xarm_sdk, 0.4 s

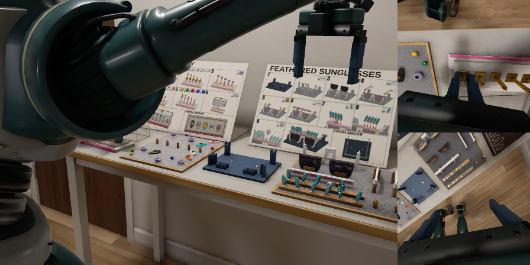R 489 -257 297, 0 0 -100, 0 -100 0, 110. L 326 380 36, 0 0 -100, -14 99 0, 17. Base. Camera -120 -647 376, 58 76 -28, 79 -61 1
right.set_servo_cartesian([489.4, -257.2, 296.6, 180.0, 0.0, 0.0])
right.set_gripper_position(850)
left.set_servo_cartesian([326.0, 379.8, 36.4, -179.9, -0.1, -171.8])
left.set_gripper_position(128)
base.move(0.0, 0.0, 0.0)

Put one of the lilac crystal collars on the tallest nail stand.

right.set_servo_cartesian([489.2, -257.2, 296.7, 180.0, 0.0, 0.0])
left.set_servo_cartesian([326.1, 379.3, 50.8, -179.8, 0.0, -171.8])
base.move(0.0, 0.1, 0.0)
